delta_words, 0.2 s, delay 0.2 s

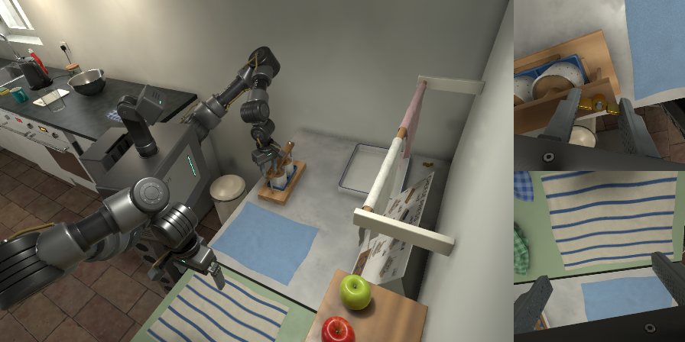R -244 695 410, 0 100 0, -89 0 45, 110. L -73 857 959, -1 100 0, -86 0 -52, 41. Base. Camera 1026, -10 66 75, 99 14 0

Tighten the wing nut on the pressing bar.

R right 0 L left 1 near 1 cw 17 close 6 B500500500
